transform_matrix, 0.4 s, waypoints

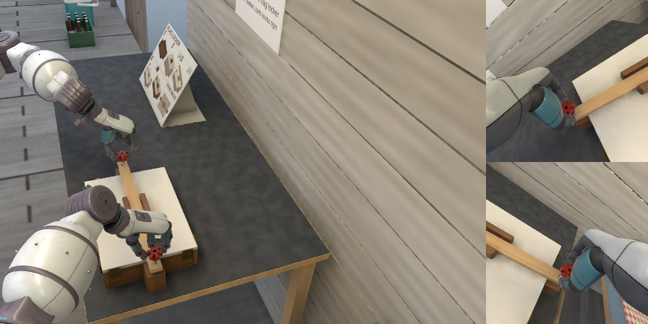R 689 -264 133, 7 0 -100, 100 1 7, 18, tips 22 31 153, 23 82 154, 9 56 78. L 685 166 132, 0 0 -100, -100 -1 0, 17, tips 22 -31 153, 23 -82 154, 9 -56 78. Base. Camera 553 -1040 1050, 33 71 -62, 93 -37 7
right matrix: -0.005 0.998 0.069 0.689 1.000 0.005 0.000 -0.264 0.000 0.069 -0.998 0.133; gripper: 0.018; thumb: 0.022 0.031 0.153; index: 0.023 0.082 0.154; middle: 0.009 0.056 0.078
left matrix: 0.006 -1.000 -0.002 0.685 -1.000 -0.006 -0.003 0.166 0.003 0.002 -1.000 0.132; gripper: 0.017; thumb: 0.022 -0.031 0.153; index: 0.023 -0.082 0.154; middle: 0.009 -0.056 0.078
base: 0.000 0.000 0.000

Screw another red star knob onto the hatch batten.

right matrix: -0.005 0.998 0.067 0.688 1.000 0.005 0.000 -0.261 -0.001 0.067 -0.998 0.128; gripper: 0.002; thumb: 0.026 0.061 0.144; index: 0.028 0.054 0.144; middle: 0.009 0.056 0.079
left matrix: 0.005 -1.000 -0.003 0.686 -1.000 -0.005 -0.003 0.166 0.003 0.003 -1.000 0.132; gripper: 0.002; thumb: 0.023 -0.045 0.150; index: 0.025 -0.069 0.151; middle: 0.009 -0.056 0.079
